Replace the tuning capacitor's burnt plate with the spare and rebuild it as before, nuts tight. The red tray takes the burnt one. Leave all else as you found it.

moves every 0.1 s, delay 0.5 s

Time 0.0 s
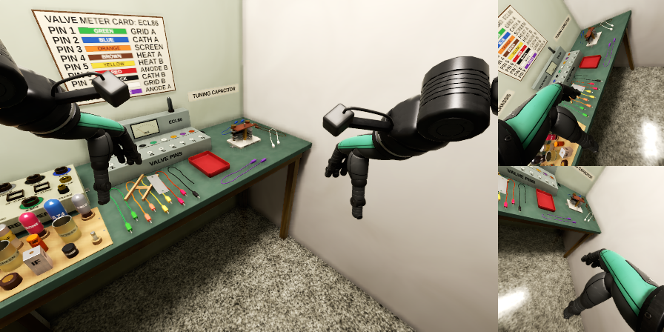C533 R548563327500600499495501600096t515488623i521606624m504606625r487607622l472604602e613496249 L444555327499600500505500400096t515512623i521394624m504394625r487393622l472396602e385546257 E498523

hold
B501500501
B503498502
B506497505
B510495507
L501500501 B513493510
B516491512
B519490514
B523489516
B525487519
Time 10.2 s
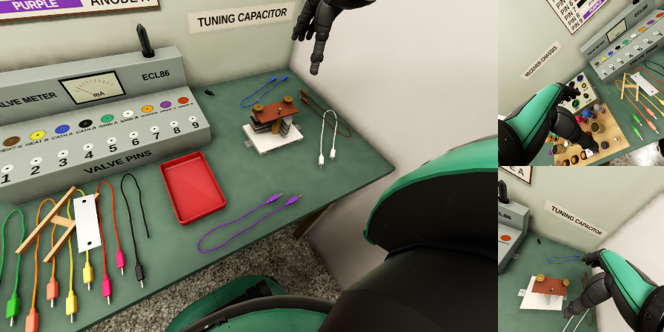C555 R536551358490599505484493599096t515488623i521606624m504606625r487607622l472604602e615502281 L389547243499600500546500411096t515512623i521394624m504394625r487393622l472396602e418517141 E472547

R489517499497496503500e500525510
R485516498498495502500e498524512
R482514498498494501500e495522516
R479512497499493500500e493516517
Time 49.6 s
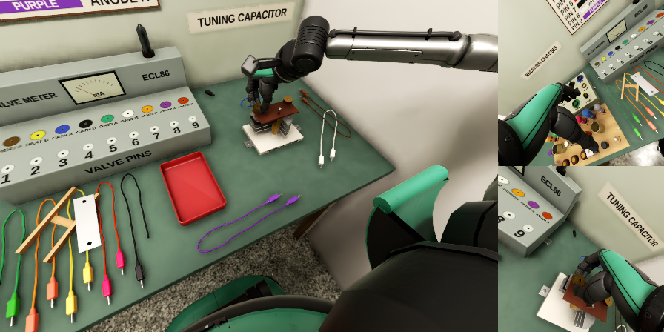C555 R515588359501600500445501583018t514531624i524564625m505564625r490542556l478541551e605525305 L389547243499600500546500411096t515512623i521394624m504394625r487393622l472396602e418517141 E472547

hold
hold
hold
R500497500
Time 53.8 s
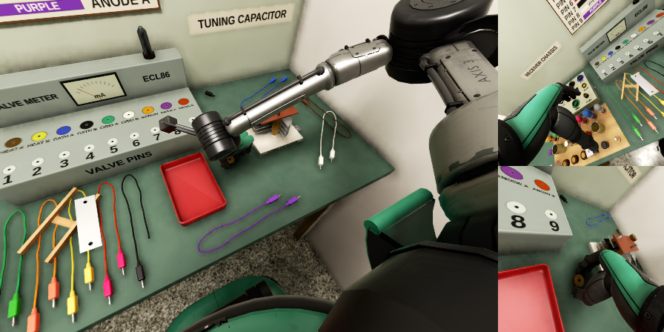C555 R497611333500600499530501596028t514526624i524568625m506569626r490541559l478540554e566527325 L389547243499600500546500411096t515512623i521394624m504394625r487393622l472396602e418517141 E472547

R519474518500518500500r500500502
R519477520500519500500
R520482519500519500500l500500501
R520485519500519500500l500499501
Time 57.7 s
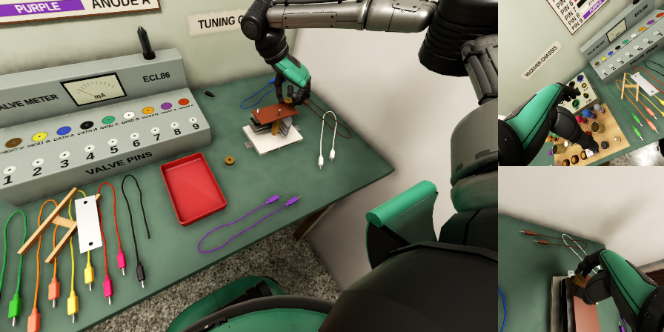C555 R536590372500600500600500496019t515530624i524565625m506565624r490540563l479540557e576522322 L389548243499600500546500411096t515512623i521394624m504394625r487393622l472396602e418517141 E472547

R500499499501437500500
R500499499501437500500
R501499499501439500500r500501499l500501498
R501499500501443501500
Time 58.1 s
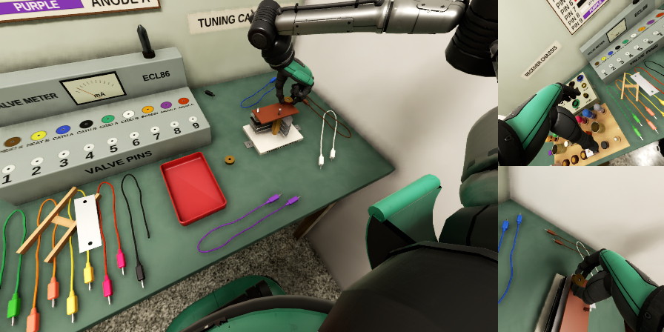C555 R536590371499600500591500541018t516530624i523564625m505564624r490540560l479540555e585520319 L389547243499600500546500411096t515512623i521394624m504394625r487393622l472396602e418517141 E472547

R501499500500447501500
R501499500500450501500m500494498r499501499
R501499500500453501500
R501499501501455501500
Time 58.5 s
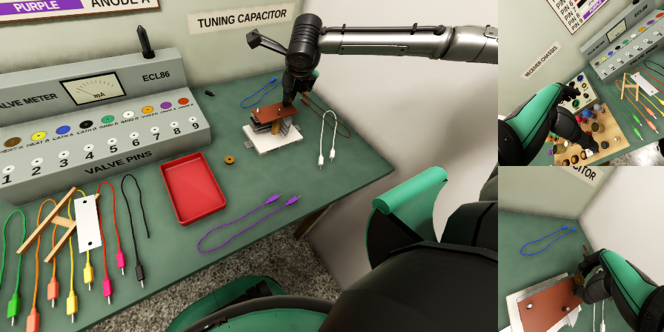C555 R536590371500600499528501596018t515531624i523564625m506565625r490541557l478541553e603524306 L389547243499600500546500411096t515512623i521394624m504394625r487393622l472396602e418517141 E472547

R501499501501455501500
R501499501500455500500
R501499501500452500500
R501499501500448500500
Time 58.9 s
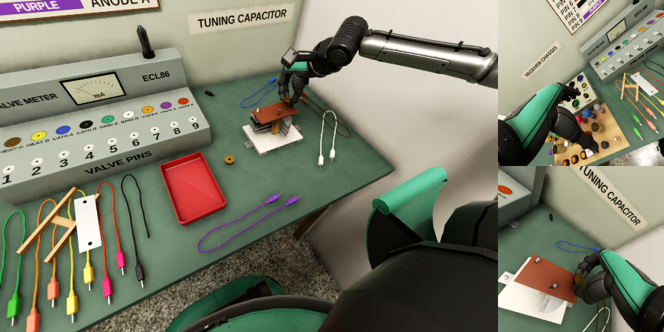C555 R536589371500600499454501589018t515531624i523564625m506565625r490542557l478542551e613530296 L389547243499600500546500411096t515512623i521394624m504394625r487393622l472396602e418517141 E472547

R500500501500443500500
R500500500500439500500
R500499500500437500500
R500499500500436499500e442498536
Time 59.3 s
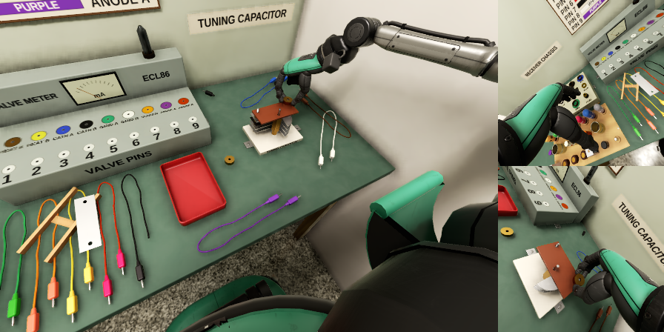C555 R536589371500600499411500546018t515531624i523564625m506565625r489542556l478542551e611530298 L389547243499600500546500411096t515512623i521394624m504394625r487393622l472396602e418517141 E472547

R499500500500437499500
R499500500500438499500e442497523
R500500499500442499500t499506498i500496499m500497499
R500499500500449498500t500502500i500499500m500500501
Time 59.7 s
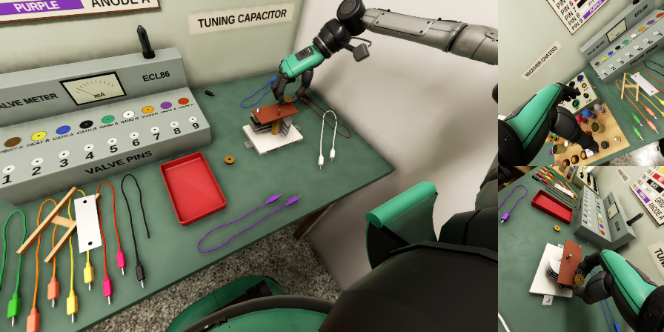C555 R536589371500600500404500471018t515531624i523565625m506565625r489542556l478542551e599528311 L389547243499600500546500411096t515512623i521394624m504394625r487393622l472396602e418517141 E472547

R500499500500468498500t500500499i500501500m500501500
R501499499500499499500t500499500i500502500m500502500e497497502
R502500499500528499500t500499500i500503500m500503500e514498497
R502500500500548499500t500499500m500503500
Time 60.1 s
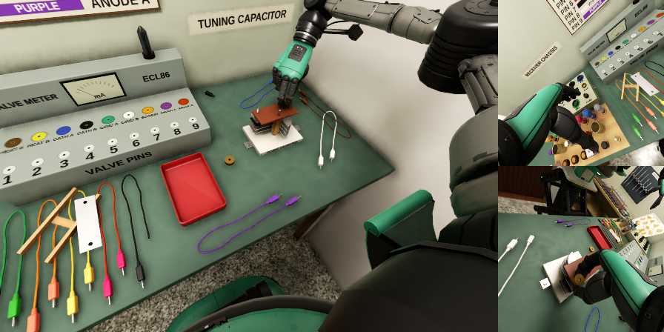C555 R536590372499600500460499408018t515530624i523564625m506564625r489542556l478542551e577528323 L389547243499600500546500411096t515512623i521394624m504394625r487393622l472396602e418517141 E472547

R502500500500557500500i500501500
R502500499500562500500t500499500r500500501l500500501e555498479
R501499499500563500500t500498500i500501500r500500503l501498504
R500499499500564501500r500499503l500499503
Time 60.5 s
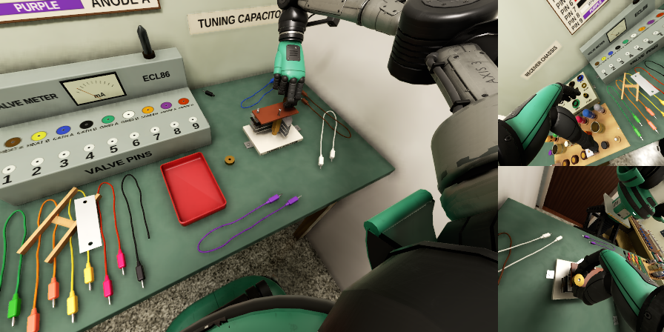C555 R536589372499600500502500400022t515528624i524565625m506565625r489542556l478542551e568527325 L389547243499600500546500411096t515512623i521394624m504394625r487393622l472396602e418517141 E472547

R500499499500563501500
R500499499500560501500m500501500r500500502l500500502
R500499499501557501500r500500502
R499499499501552501500
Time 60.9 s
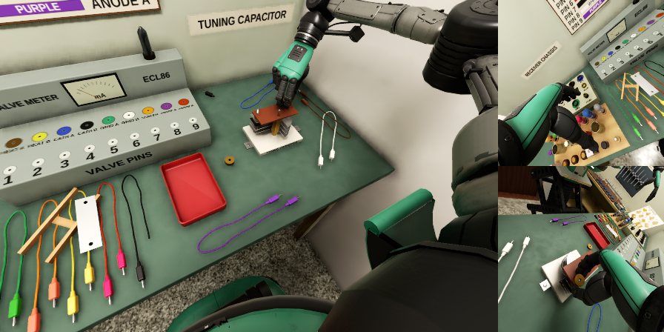C555 R536590372500600500435500424025t515527624i524567625m506568625r489542556l478542551e584527320 L389548243499600500546500411096t515512623i521394624m504394625r487393622l472396602e418517141 E472547

R499499499501548501500r500500502l501500502
R499499500501545501500r500500502
R499499500501545500500
R499499500500545500500r500500502l500500502
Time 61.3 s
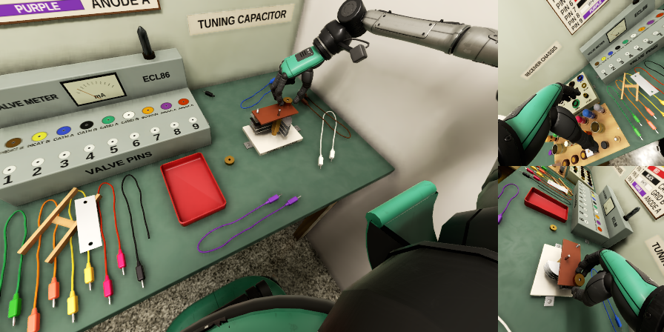C555 R536590371501600498400501499027t515526624i524568625m506568625r490541560l478541554e604528306 L389547243499600500546500411096t515512623i521394624m504394625r487393622l472396602e418517141 E472547

R499499500500547500500r500500502
R499499500500549500500
R499500500500552500500r500499501l501499501e482490524
R499500501500557500500r500499501
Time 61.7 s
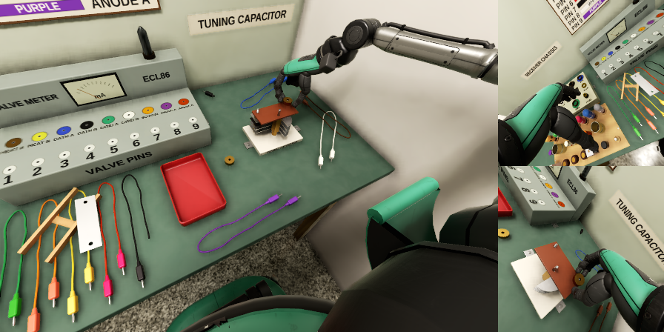C555 R536590371500600499422500563028t515526624i524568625m506569625r490541562l478540557e613531296 L389547243499600500546500411096t515512623i521394624m504394625r487393622l472396602e418517141 E472547

R500499502500561499500
R500500501499564499500e453485540
R499501500499564499500r500500501
R500499500499563499500e449489531
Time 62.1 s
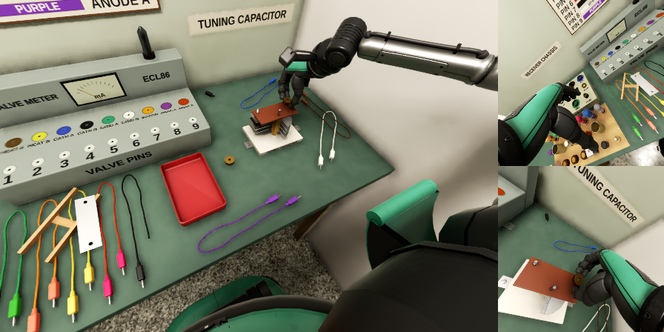C555 R536590371499600499476501597028t515526624i524568625m506569625r490541565l478540559e612531297 L389547243499600500546500411096t515512623i521394624m504394625r487393622l472396602e418517141 E472547

R500500499499560499500t500501500i500498500m500498500
R500499500499553499500t500503500i500496500m500496500
R500501499498543499500m500496500e469504513
R500500500499525500500t500503500i500496500m500496500
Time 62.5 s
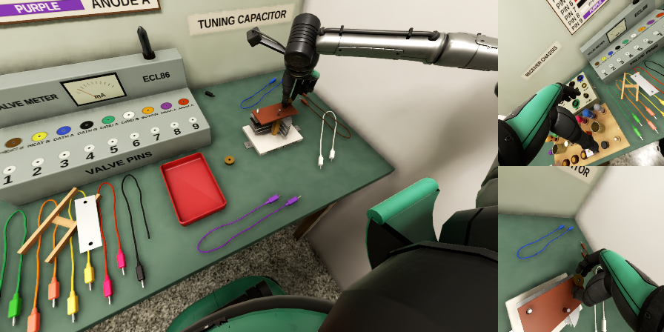C555 R536590371498600500554501584028t515526624i524568625m506569625r490541565l479539559e599525311 L389547243499600500546500411096t515512623i521394624m504394625r487393622l472396602e418517141 E472547

Rt500500501
R500499500500501500500t501503500i500499500r500500499
Rt501508498i499498499m500497499r500500497l500500498
Rt502513496i499496498m500495498l501500497
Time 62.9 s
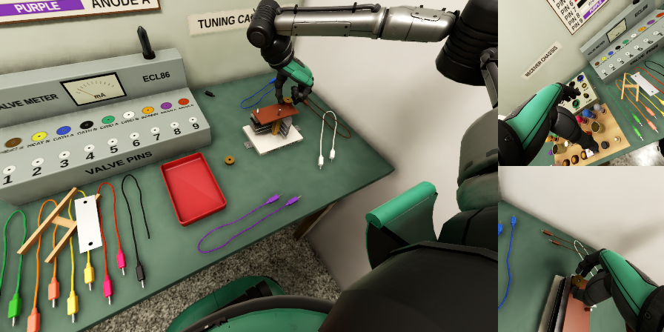C555 R536590372499600501598500518025t515527624i524567625m506567625r490541566l479539559e581524321 L389547243499600500546500411096t515512623i521394624m504394625r487393622l472396602e418517141 E472547

R500500500500492500500r500500497
R500499499500478500500t502512497i499493499m499493498r500500497l501501497
R501499499500462500500t501511497
R501499499500449500500r500500497l500500498e535495484
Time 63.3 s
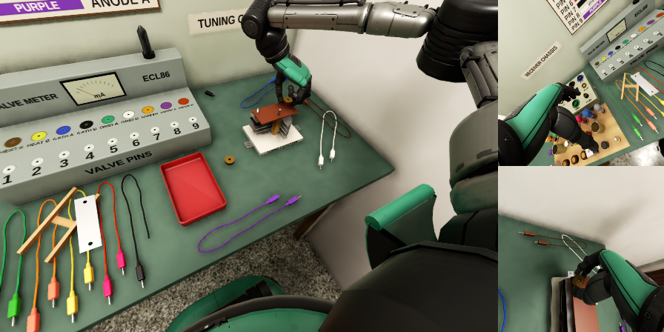C555 R536589372500600501600500496021t515528625i524564625m506564625r490541566l479539559e576524322 L389547243499600500546500411096t515512623i521394624m504394625r487393622l472396602e418517141 E472547

R500499500500442500500t499512497r500501497l500500498
R500500499500439500500
R500500499500437501500r500501497l500501498e551509465
R500500499500437501500
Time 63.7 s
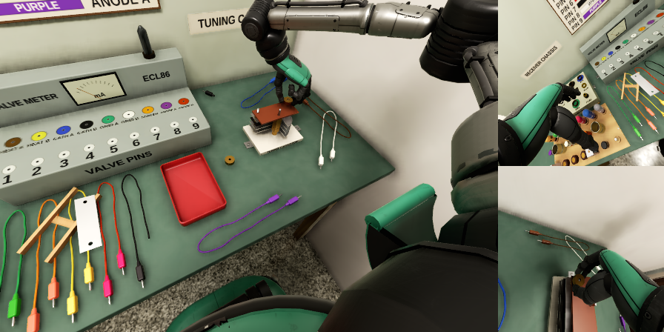C555 R536589371500600500600500509018t516530624i523564625m506564625r490540562l479539556e579524322 L389547243499600500546500411096t515512623i521394624m504394625r487393622l472396602e418517141 E472547

R500500499501438500500
R501500499501442500500t498510497m501495498r500501499l500501499
R501500499500445501500l500501499
R501500499500450501500
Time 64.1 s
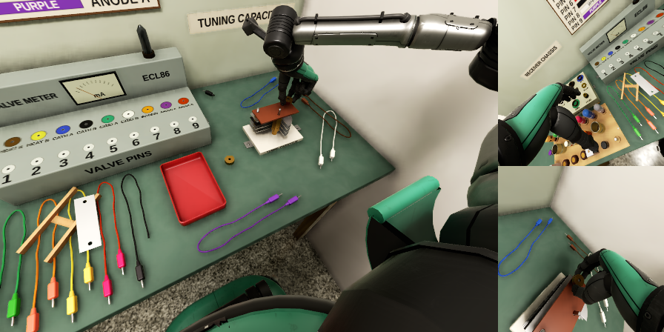C555 R536589371500600500566500575018t516530624i523563625m506563625r490541559l479540553e594523314 L389547243499600500546500411096t515512623i521394624m504394625r487393622l472396602e418517141 E472547

R501500500500453501500t499509497i499494498r500501499
R501500500500455501500
R501500500500455501500
R501500500499455501500t500511497m499493497
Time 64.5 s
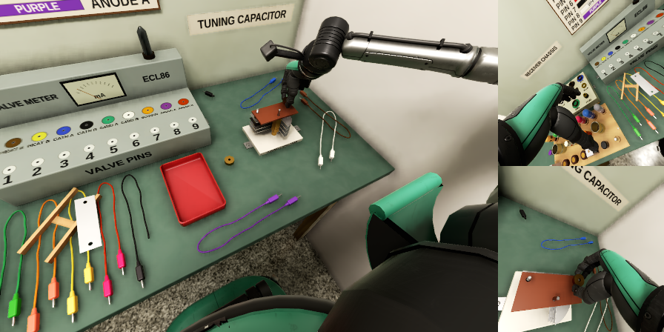C555 R536589371500600500487500599018t516530624i523564626m506563625r490542557l478541552e610529299 L389547243499600500546500411096t515512623i521394624m504394625r487393622l472396602e418517141 E472547

R501500500499453500500
R501500501499449500500i499493498
R501500501499445500500
R501500501499441500500e457494537
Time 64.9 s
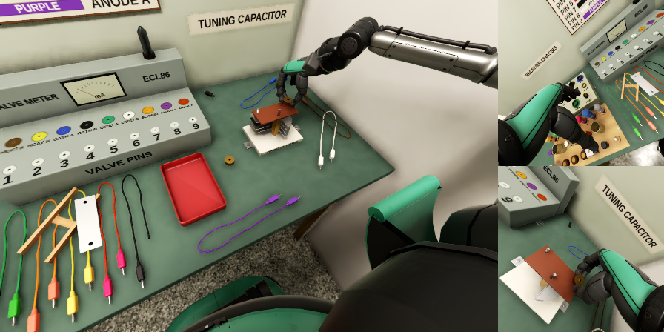C555 R536589371500600500428500569018t514530624i523563625m507564625r490543556l478542551e613531295 L389547243499600500546500411096t515512623i521394624m504394625r487393622l472396602e418517141 E472547

R500500500499438500500
R500499500499437499500
R500500500499437499500e440499531
R500500500499438499500
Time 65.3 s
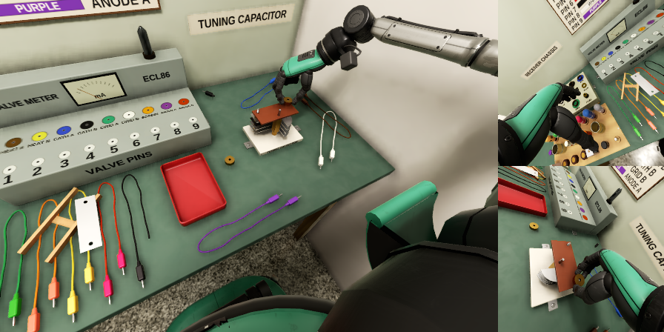C555 R536589371500600500401500511018t515531624i523564625m506564625r490543556l478542551e607529303 L389547243499600500546500411096t515512623i521394624m504394625r487393622l472396602e418517141 E472547

R499499500499442499500t500506499i500496499m500496499e450496516
R499499500499450499500t500501500i500499500m500499500
R500499500500468499500t501500500i500502500m500501500
R500500500500499500500t500499500i500502500m500502500
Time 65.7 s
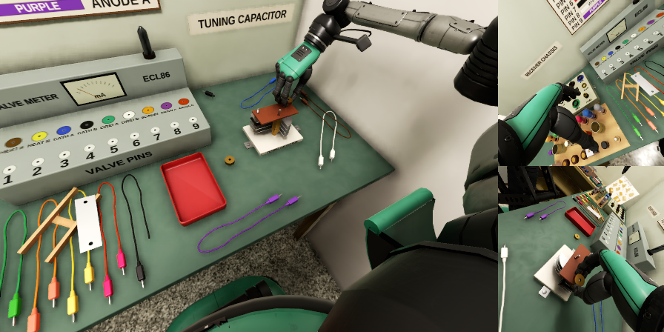C555 R536589372500600501426500433018t514531624i523564625m506564625r490543556l478542551e589528317 L389547243499600500546500411096t515512623i521394624m504394625r487393622l472396602e418517141 E472547

R501500500500528500500t500499500i500503500m500503500
R501500499500548500500t499498499i500503500m500503500e531500492
R501500499500558500500
R501499499500563501500i500502500r500499501l500499501
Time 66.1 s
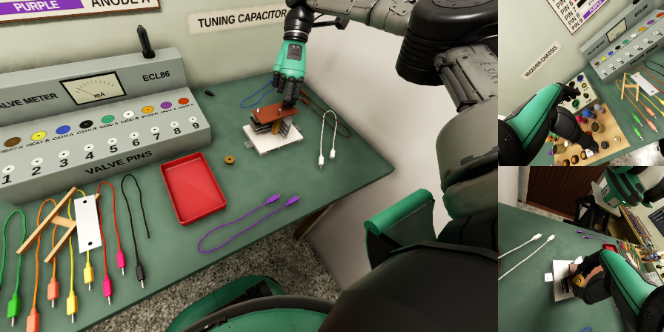C555 R536589372500600500496500400019t514529624i524563625m506564625r490543556l478542551e569527325 L389547243499600500546500411096t515512623i521394624m504394625r487393622l472396602e418517141 E472547

R500499499500564501500t500499501m500501500r500499502l500500503e559497470
R500499500500564501500
R499499499500563502500r500499502l500500502
R500499499501561502500t501499500m501500500l500500502
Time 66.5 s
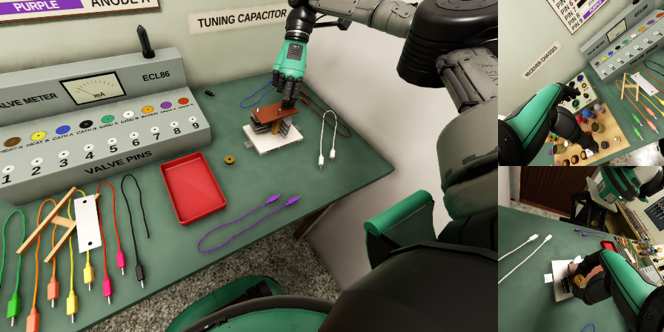C555 R536589372501600500472500404024t514528624i524567625m505567625r490543556l478542551e574527323 L389547243499600500546500411096t515512623i521394624m504394625r487393622l472396602e418517141 E472547

R499499499501558501500r500500502
R499498499501553501500r500500502
R498498499501548502500l500499501
R498499499500546502500r500499503
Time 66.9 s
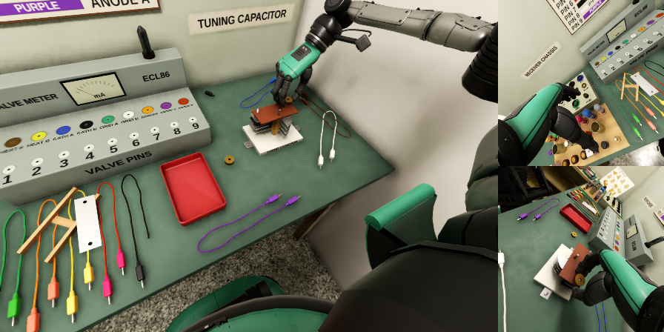C555 R536589372502600499409501459027t514526624i524568625m506568625r490542558l478542553e595527313 L389547243499600500546500411096t515512623i521394624m504394625r487393622l472396602e418517141 E472547

R499499500500545501500r500499504l500500501
R499500500500545500500r500499504l501500502
R499500500500547500500r500500503l501499503
R499499500500551500500e487492518
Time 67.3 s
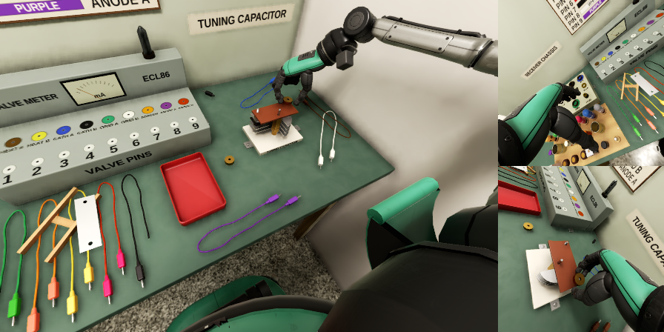C555 R536589371501600499407501537028t515525624i524568625m506569625r490541560l478541555e610530299 L389547243499600500546500411096t515512623i521394624m504394625r487393622l472396602e418517141 E472547

R499499501500555500500
R499499502500560499500e468481536
R500501501499563499500
R500499502500564499500l500499501
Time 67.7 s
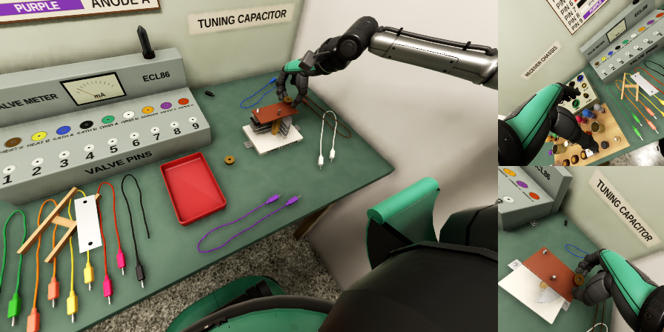C555 R536589371500600499446500584028t515525624i524568625m506569625r490540564l478541557e614531295 L389547243499600500546500411096t515512623i521394624m504394625r487393622l472396602e418517141 E472547

R500500501499563499500
R500500500499562499500e449493530
R500500499499559499500t500503500i500496500m500496500
R500499499499551499500t500505500i500495500m500495500
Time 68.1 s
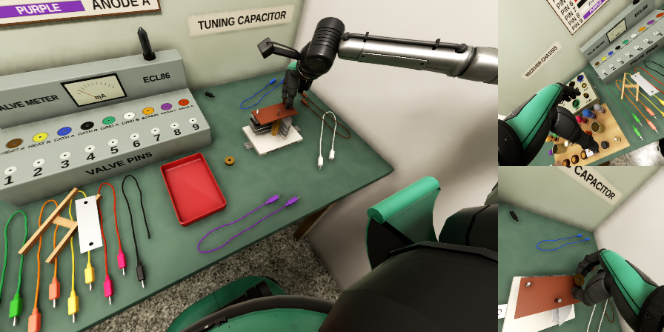C555 R535590371498600499518501598028t515525624i524568625m506569625r490540566l478540559e606528304 L389548243499600500546500411096t515512623i521394624m504394625r487393622l472396602e418517141 E472547

R500500499498540499500i500495500m500495500
R500499500499522500500t500501500i500499500m500499500
Rt501505499i500498499m500498499l501501499
Rt502510497i499496498m500496497r500500497l501500497
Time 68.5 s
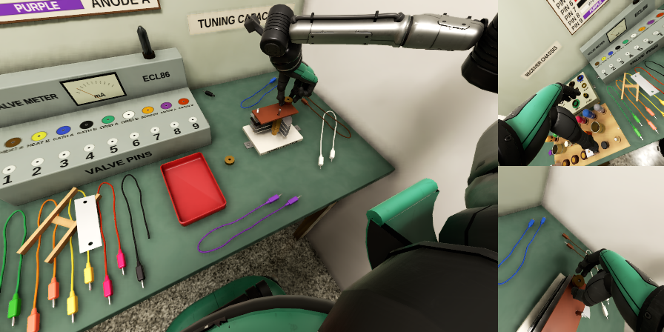C555 R536589372498600501587501550028t515525624i524568625m506569625r490540566l478539560e588523317 L389547243499600500546500411096t515512623i521394624m504394625r487393622l472396602e418517141 E472547

Rt502512496i499494498m499494497
Rl501500497
R500499500500490500500t502512497i499494499m500494499r500500497l501501497
R500499500500475500500e515495494
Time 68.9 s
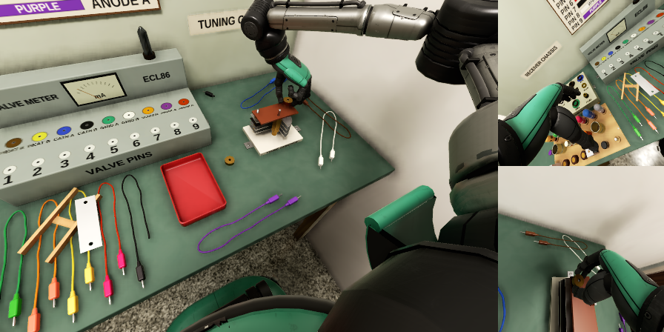C555 R536589371500600500600500496021t514528624i524564626m507565626r490540566l478539560e577525322 L389548243499600500546500411096t515512623i521394624m504394625r487393622l472396602e418517141 E472547

R500499499500459500500t501511497m500494498r499500497l500500498
R500499499500447500500r499500497l500500498e536494483
R500500500500440500500
R500500499500438500500r500501497l500501498
